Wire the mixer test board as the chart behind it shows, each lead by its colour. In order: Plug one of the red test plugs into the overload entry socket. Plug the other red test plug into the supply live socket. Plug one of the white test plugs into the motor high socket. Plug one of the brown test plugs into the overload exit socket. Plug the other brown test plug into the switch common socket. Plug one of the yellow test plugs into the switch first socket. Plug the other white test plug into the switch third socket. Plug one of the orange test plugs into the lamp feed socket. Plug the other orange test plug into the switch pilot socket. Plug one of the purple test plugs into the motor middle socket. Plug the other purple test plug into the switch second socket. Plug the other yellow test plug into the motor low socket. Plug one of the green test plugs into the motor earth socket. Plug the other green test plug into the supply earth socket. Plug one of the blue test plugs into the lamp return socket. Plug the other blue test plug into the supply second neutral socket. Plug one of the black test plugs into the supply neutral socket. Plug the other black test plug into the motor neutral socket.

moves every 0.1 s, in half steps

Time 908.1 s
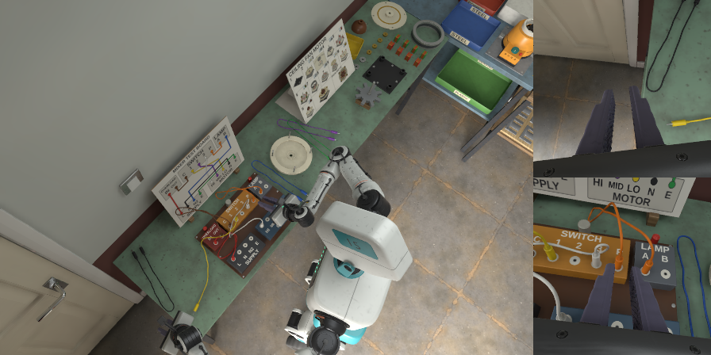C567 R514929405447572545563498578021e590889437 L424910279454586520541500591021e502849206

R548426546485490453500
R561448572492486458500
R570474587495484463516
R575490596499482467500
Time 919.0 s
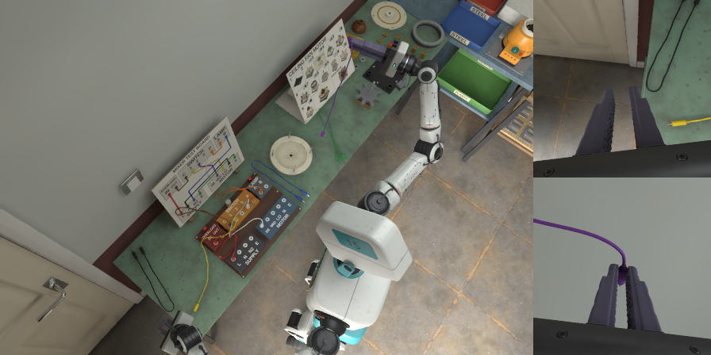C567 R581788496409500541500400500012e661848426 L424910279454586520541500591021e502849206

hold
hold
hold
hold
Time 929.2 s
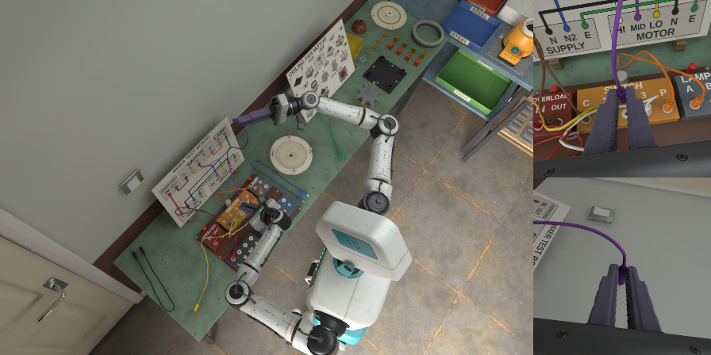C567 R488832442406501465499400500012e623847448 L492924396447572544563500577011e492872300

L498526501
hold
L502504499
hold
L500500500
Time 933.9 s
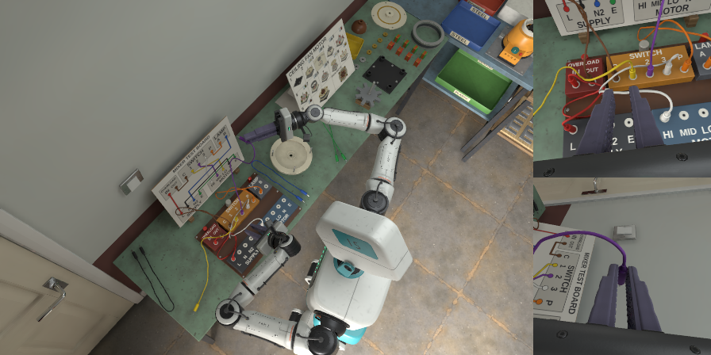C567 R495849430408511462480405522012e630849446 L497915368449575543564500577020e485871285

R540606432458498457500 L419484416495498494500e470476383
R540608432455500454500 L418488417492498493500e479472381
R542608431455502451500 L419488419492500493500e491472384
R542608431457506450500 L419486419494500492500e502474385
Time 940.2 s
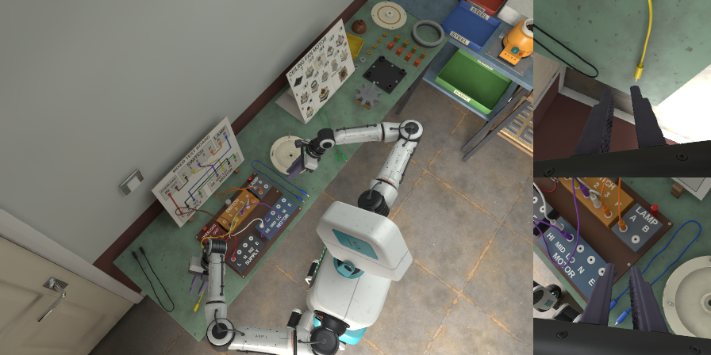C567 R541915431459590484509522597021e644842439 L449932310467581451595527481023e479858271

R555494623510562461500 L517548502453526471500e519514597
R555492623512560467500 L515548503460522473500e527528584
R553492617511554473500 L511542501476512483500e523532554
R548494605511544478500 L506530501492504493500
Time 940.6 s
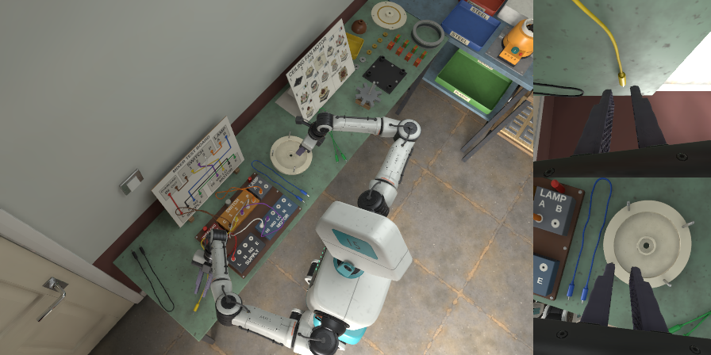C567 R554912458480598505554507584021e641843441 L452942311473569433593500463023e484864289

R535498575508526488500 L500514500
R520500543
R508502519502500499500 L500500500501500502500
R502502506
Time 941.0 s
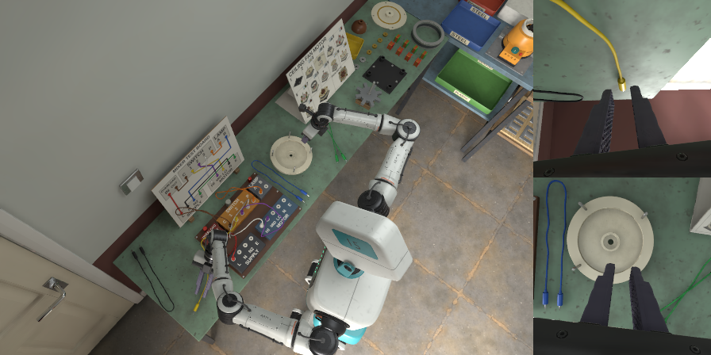C567 R559912469486598510563501577021e641843441 L452944311473569433593500462023e485865289

hold
hold
L494504487
L489510470500502500500
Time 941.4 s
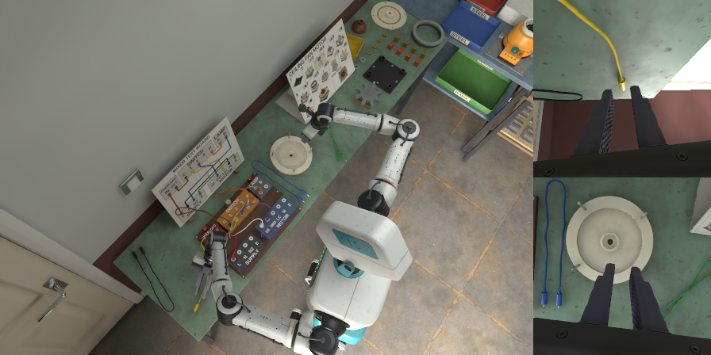C567 R559912469486598511563501577021e641843441 L451945309473569433593500462023e484865288

L482522455500504500500
L481534451500506500500
L485538463
L492536481
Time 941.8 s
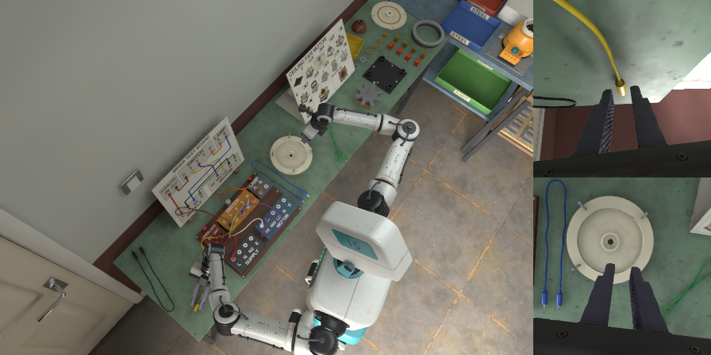C567 R559912469486598511563500577021e641843441 L448952300471569434591500459023e483867281

L497524493
L499512498
L500506500
hold
L500504500500500500477
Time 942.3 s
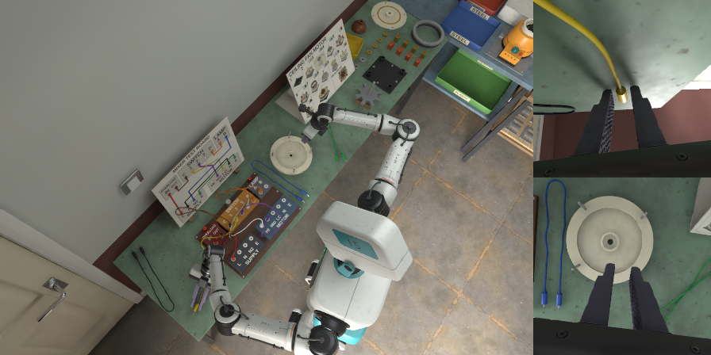C567 R559912469486598511563500577021e641843441 L448954299471569434591500459023e483869281

hold
hold
L500504500502500499500
hold
hold
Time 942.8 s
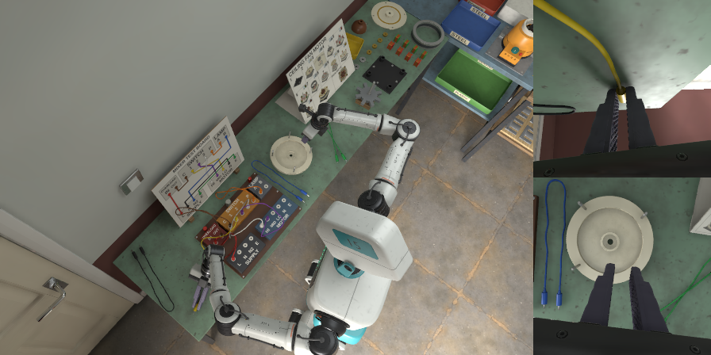C567 R559912469486598511563501577021e641843441 L448954299471569434591500459011e483869281

hold
hold
L501494502
L503478503503500500500
L504448505511498507500
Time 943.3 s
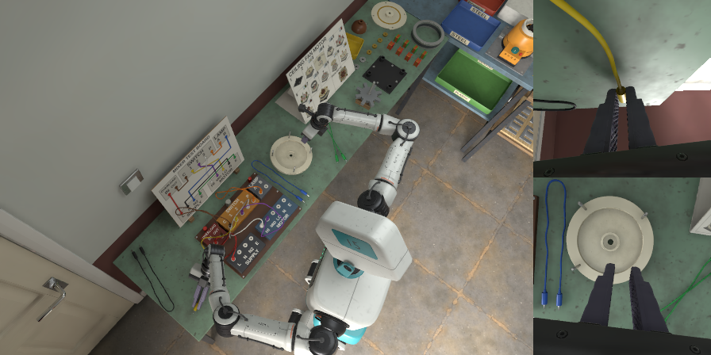C567 R559912469486598511563500578021e641843441 L448951300470570436591501459011e483868280

L506418508517494512500e479438455
L510398512524492514500e480426447
L514388517530490515500e485424437
Re500502500 L523388528533488515500e494418451
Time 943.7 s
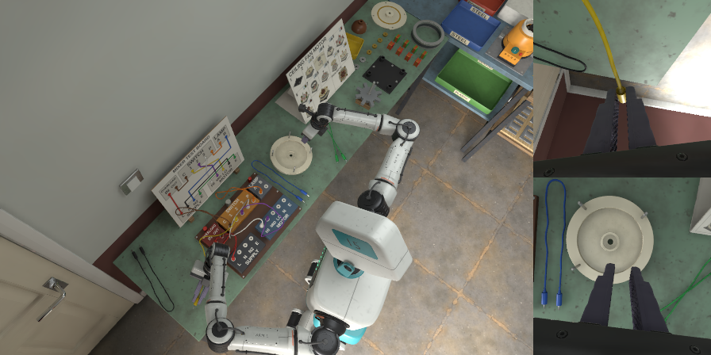C567 R559912469486598511563501578021e641843441 L451928303465579449592520467011e478853268

L534398542535488515500e499426467
R500500500 L551422567538486515500e504434492
L566450585541484516500e504456515
L575476596544484513500e503480526
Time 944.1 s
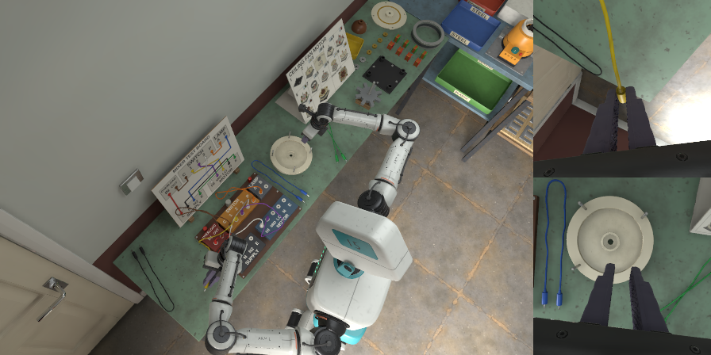C567 R559912469486598511563500577021e641843441 L463913319459586471591539486011e479839265

L578494599547484511500
L579500601548482508500
L580502602549482507500
L581502604549482504500
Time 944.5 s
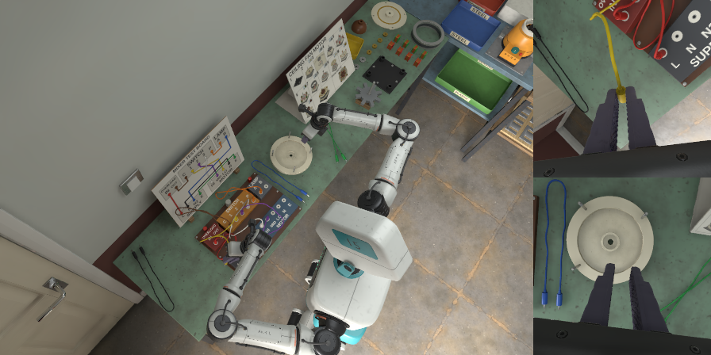C567 R559912469486598511563500577021e641843441 L481913341455589498588545513011e479841274

L580500602550484501500e509520552
L580500602550484498500e510520551
L580500602550484495500
L580500602549484494500
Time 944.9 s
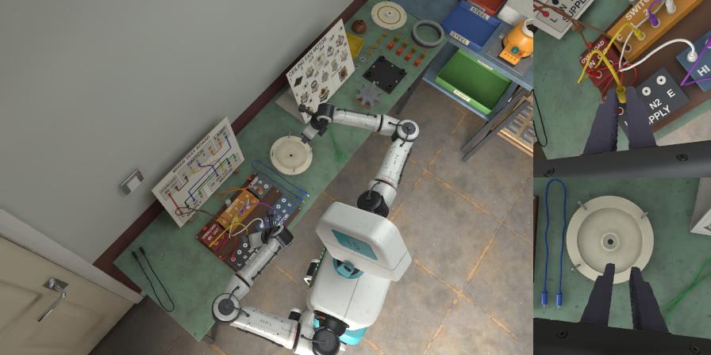C567 R559912469486598511563500578021e641844441 L499913363455586525586533539011e482847286

L578498604546486494500
L579500601544488490500
L579502601541490490500
L575512596538490490500
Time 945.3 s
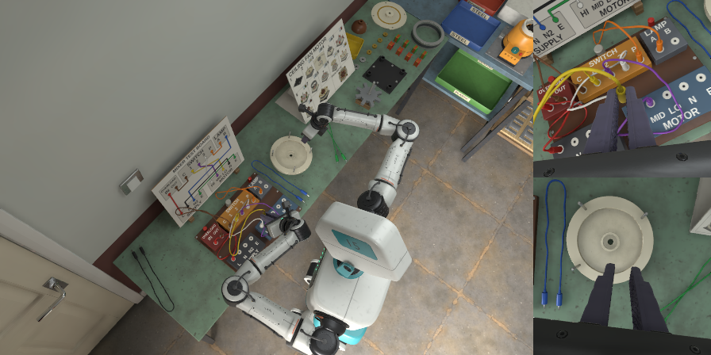C567 R559912469486598511563500577021e641844441 L516913386458578547583512555011e489856301

L569528586532492489500
L546548558522496492500
L523562528513498497500
L508550509
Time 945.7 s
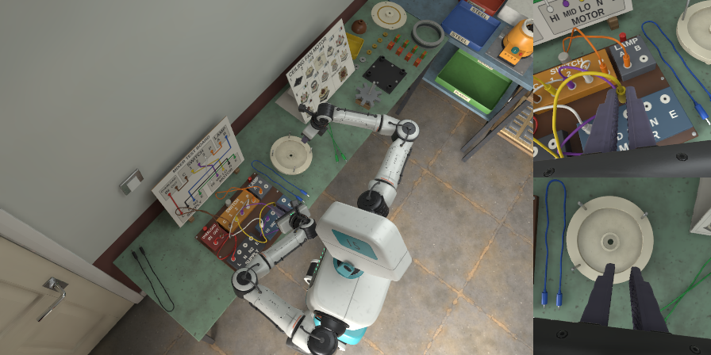C567 R559912469486598511563500578021e641844441 L525924396459572556581500559011e496867309

L501530502
hold
L497504500
hold
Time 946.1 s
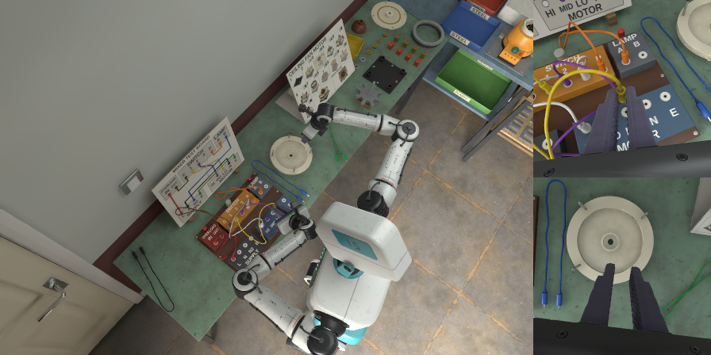C567 R559912469486598511563500578021e641844441 L525926397459572556581500559011e497869309

hold
L497512484
L496524473503500500500
L498538478
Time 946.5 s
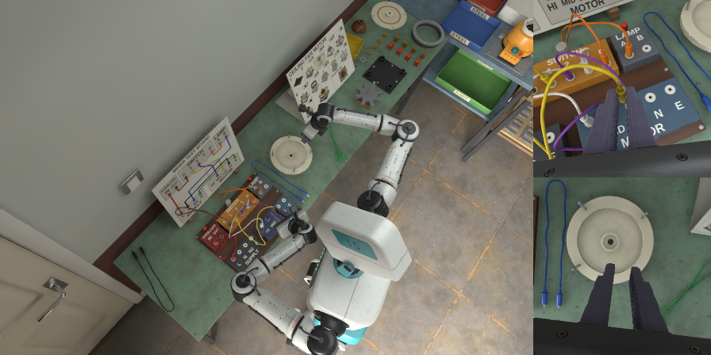C567 R559912469486598511563500578021e641844441 L525930393459571557581499558011e496871307

L501546492
L499542498
L500530503
L502516509
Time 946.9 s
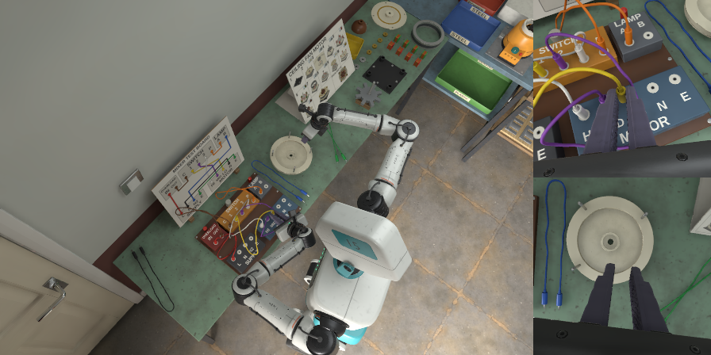C567 R559912469486598511563500577021e641844441 L525938393459571557581499559011e497876305

L503506516e507496512
L503500516
L503500513
hold
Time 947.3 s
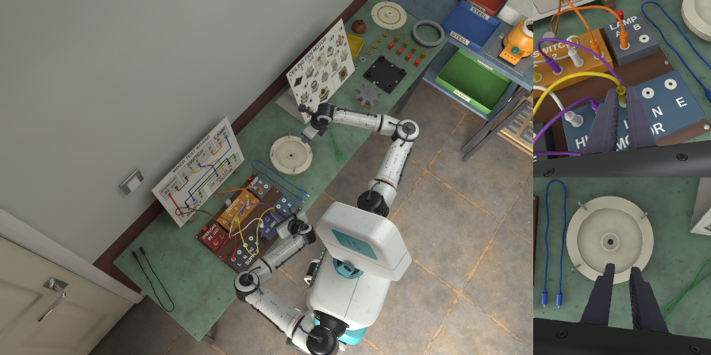C567 R559912469486598511563500577021e641844441 L525938396459571557581500559011e498875308

L500500503
L498504501
L500508500
L500512500
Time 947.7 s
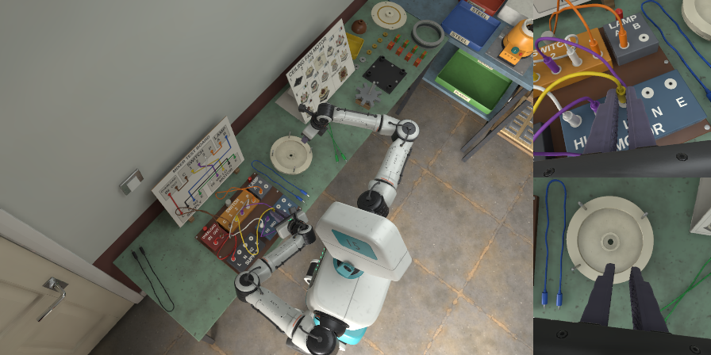C567 R559912469486598511563500577021e641844441 L525939396459571557581500559011e499876308

L500512500
hold
hold
hold
hold
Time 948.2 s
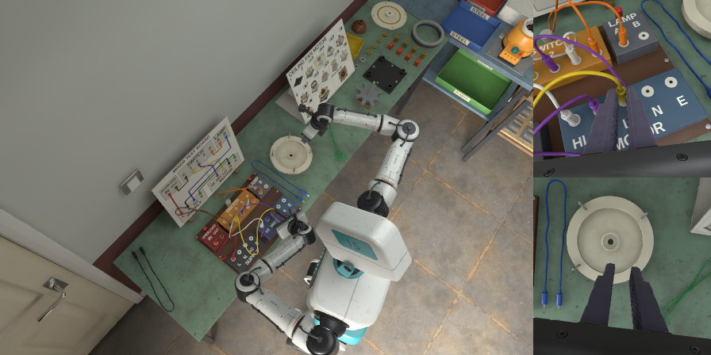C567 R559912469486598511563500577021e641844441 L525940396459571557581500558011e499877308

L499510498497500500500
L499520496496500498500
L499526493495500497500
L498532491492500496500
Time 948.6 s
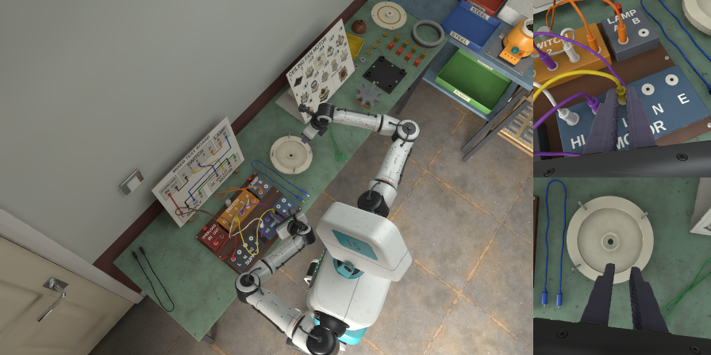C567 R559912469486598511563500577021e641844441 L525942396460572557581500558012e499878307

L498528491
L498524491
L499514496496500498500
L499502498500500500500e498496501
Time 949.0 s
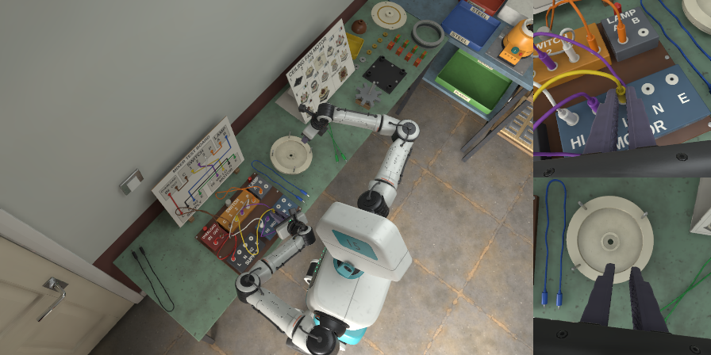C567 R559912469486598511563500577021e641844441 L525942396459571557582500558011e499878307

L500500500e500494503
hold
hold
hold
R508506501496504498503 L500500500500500500510
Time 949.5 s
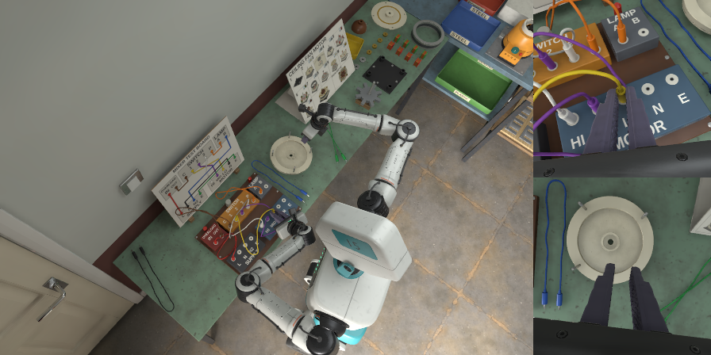C567 R559912469486598511563500577021e641844441 L525942396459571557581500558011e499877308

R521514501490508498500 L500498497500500500509
R545528502476518496500 L505494491
R565540504464530493500 L511484481
R575546504457538488500 L513448472
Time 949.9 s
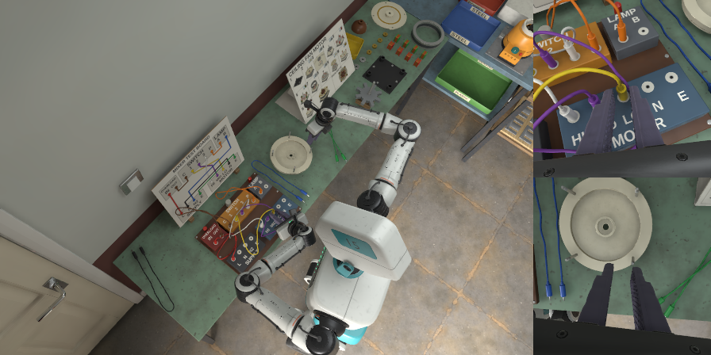C567 R568918470490599495574511567024e642843440 L526941395460571557582500558021e499877307

R577548503453542484500 L502414470499498498500e475458492
R577550503451542478500 L478404464497496497500e465448479
R575550504453540474500 L454412452496494495500e458452457
R575550504458538470500 L434438437495494497500e450460432
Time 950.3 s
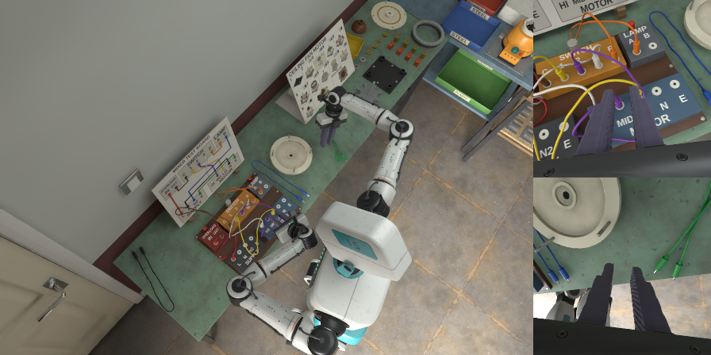C567 R585928470498592462592517535024e637848443 L522922386460573555580499560020e491868301

R573550505459534469500 L423464426495492497500e451470414
R565554504466528471500 L418482420495492494500e456478397
R555556504474522474500 L413490418495492494500e463476391
R538546503486512483500 L411494415493492495500
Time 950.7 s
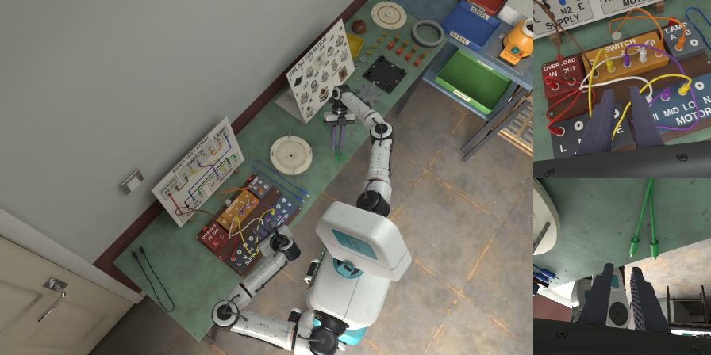C567 R599940471504578438599503510024e622862447 L505916369460577550577498564020e481862279

R520532502497504493500 L410494413493492495500
R508516501 L410494411493490495500
R501506502502498499500 L410492411493490495500e505474385
L410494414493490495500e513474389
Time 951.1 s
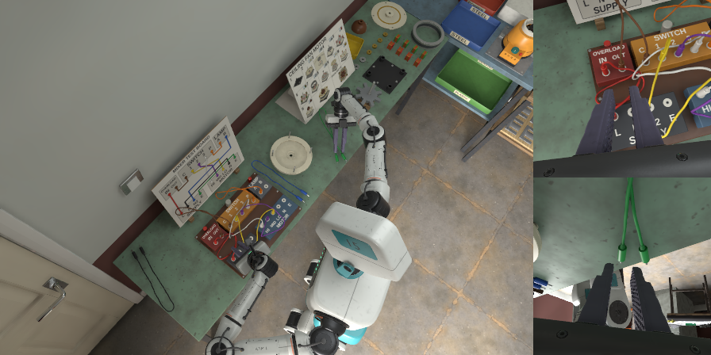C567 R601944471506576436600500509024e618866447 L485915350460580544572498569020e479857252

L410494414493492495500e522474397
L410492413493492495500
L408492412493490495500
L408494412493490495500
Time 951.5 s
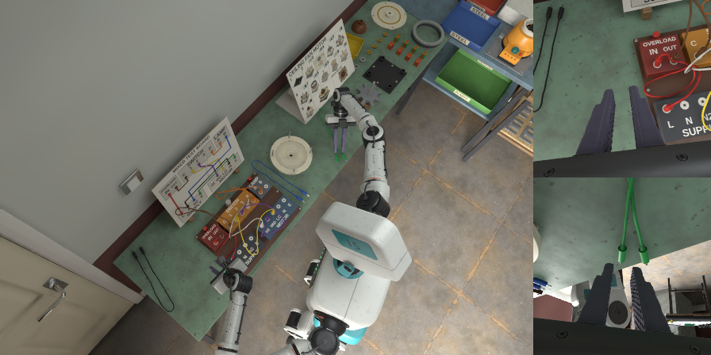C567 R601944471506577436600500509024e618866447 L464913331461584538568498574020e485853230

L410494413495492497500
L415494417495494497500
L420494423495494497500
L439496441e517488473
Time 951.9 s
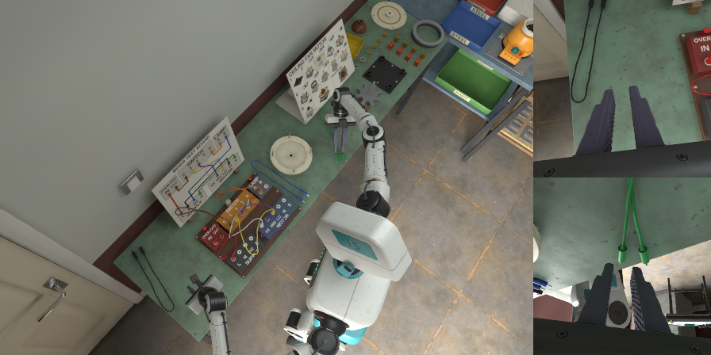C567 R601944471506577436600500509024e618866447 L445912313462587533564499577020e492852218

L463498463e513494482
L481498482e505500493
Le500500500
hold
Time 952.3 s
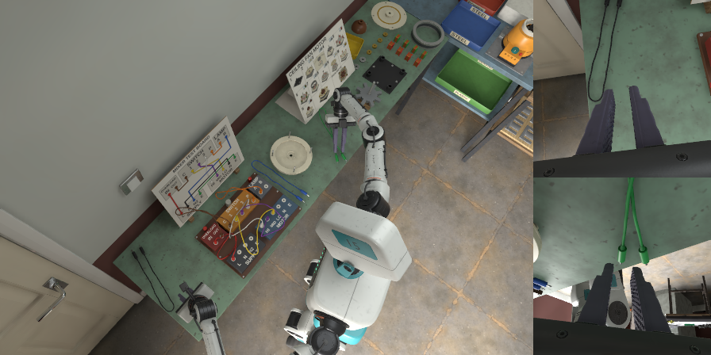C567 R601944471506577436600500509024e618866447 L440912307462587532563499577020e493851216

hold
R499508493500496500500
R499520486500494500500
R499534486500494500500
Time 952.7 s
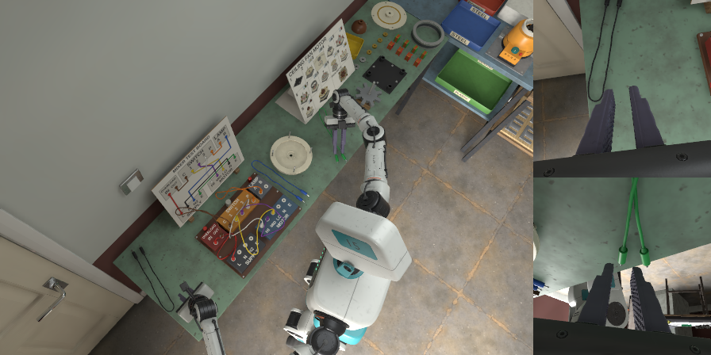C567 R601946469508577436599500511024e619866447 L440912308462587532563499577020e493851216

R498540488500494500500
R499536493
R500524497
R499514498
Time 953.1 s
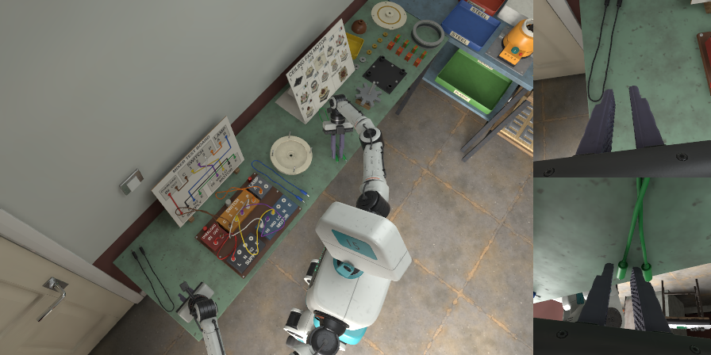C567 R601954468509577436599500514024e617870446 L440912308462587532563499577020e493851216

R500508500
R500504500
hold
R500502500500500500477
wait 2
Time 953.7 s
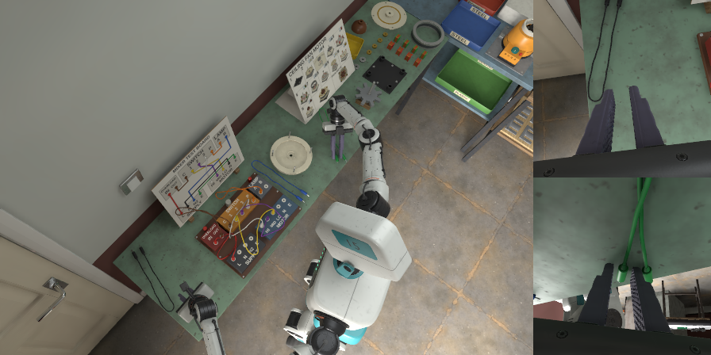C567 R601954467509577436599500514024e616870446 L440912308462587532563499577020e493851216

hold
hold
hold
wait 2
R500494500
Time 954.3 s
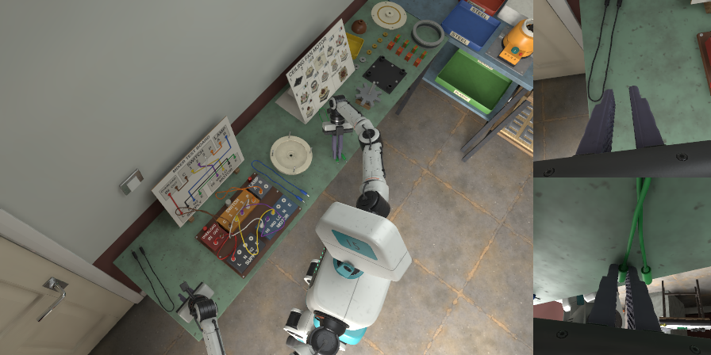C567 R601954468509577436599500514012e616870446 L440912308462587532563499577020e493851216

R500484500
R500462500500502503500
R500440500500506503500
R500420500501514507500
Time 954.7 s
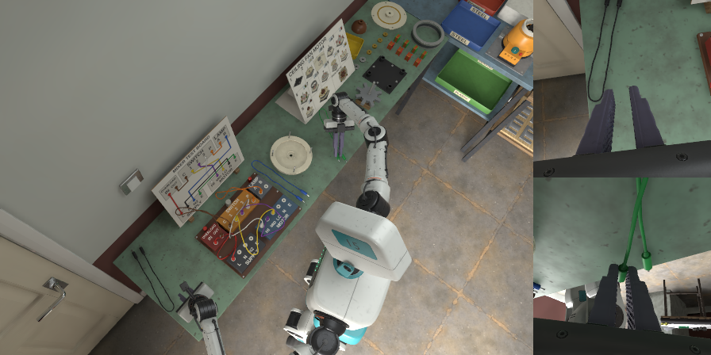C567 R601947468507577437599501512012e622865447 L440912308462587532563499577020e493851216

R500406500500524513500
R500392500498532520500
R499382498498538522500
R497378500494546525500
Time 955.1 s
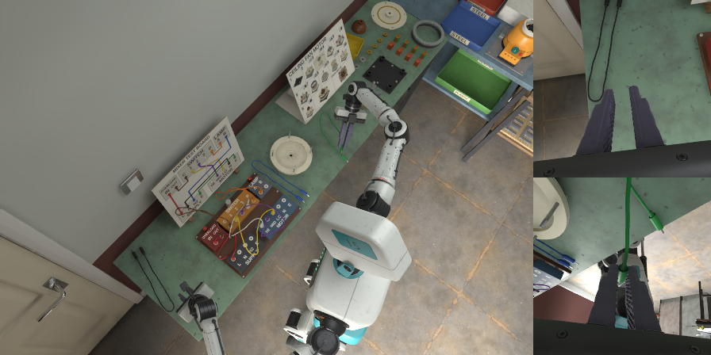C567 R601924468483577438599513490012e637847443 L440912308462587532563500577020e493851216

R497376500491550528500e567430459
R498374501491552530500e571440448
R498372501489554534500e581466438
R498372501485556535500e588496427
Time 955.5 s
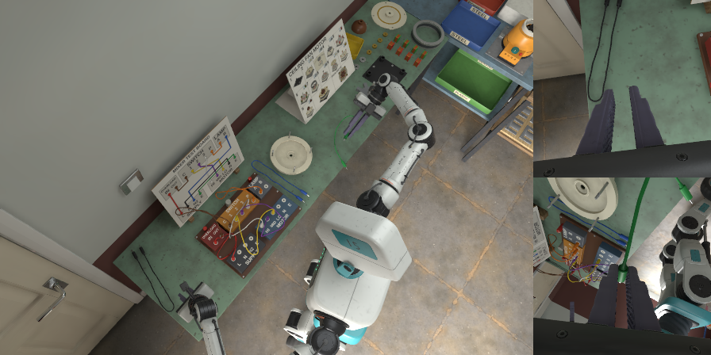C567 R600896468444565449582532452012e653834431 L440912308462587532563499577020e493851216

R500372500480556539500e588522418
R500374500480554542500e585550414
R498376501478552543500e573572415
R500374503475550546500e560590415
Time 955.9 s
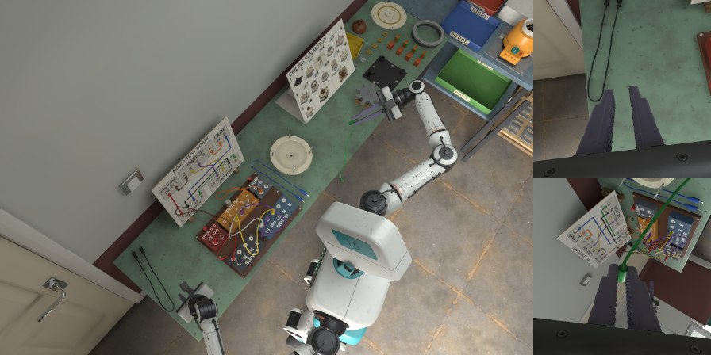C567 R600868468411537472542542420012e672843412 L440912308462587532563499577020e493851216

R500368503474550547500e543602419
R500366503473546550500e527602425
R501364502475542551500e511596434
R501366502476538550500e495596453
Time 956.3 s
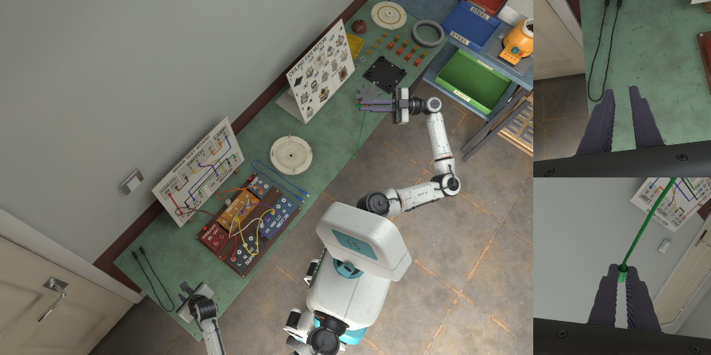C567 R600839468400499504496531405012e678864396 L440912308462587532563499577020e493851216

R501366502476534547500e483592473
R500368503478530546500e473578496
R500370503483526542500e473558514
R499372498486520537500e475530533
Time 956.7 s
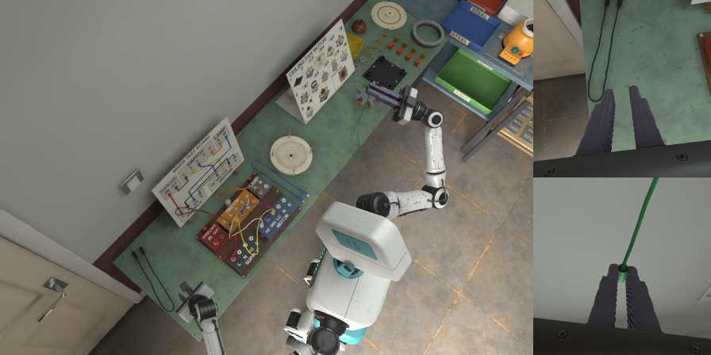C567 R600810469409469529467510406012e674880394 L440912308462587532563500577020e493850216

R497374497489516532500e481506543
R492390491492508519500e489482547
R487410487498502507500e498462542
R483434485e506456526
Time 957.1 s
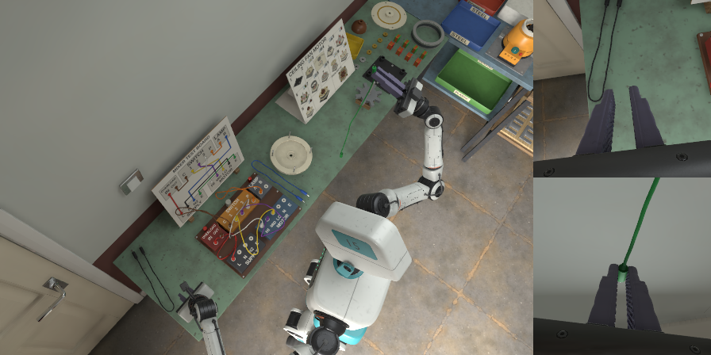C567 R598786467417458537459500409012e671876403 L440912308462587532563500577020e493851216

R482454484
R486470486
R490484490
R493494495
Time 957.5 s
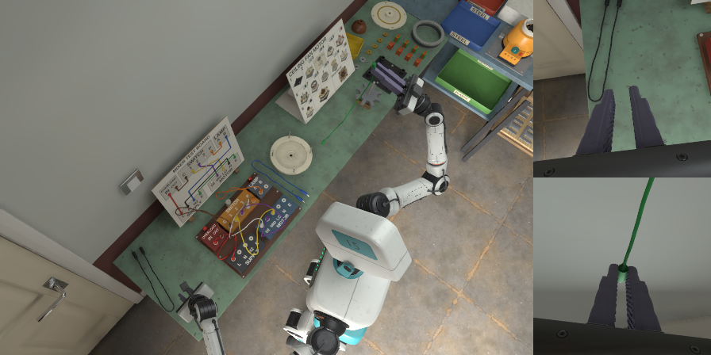C567 R595778464417458537459500409012e673870405 L440912308462587532563499577020e493851216

hold
hold
hold
hold
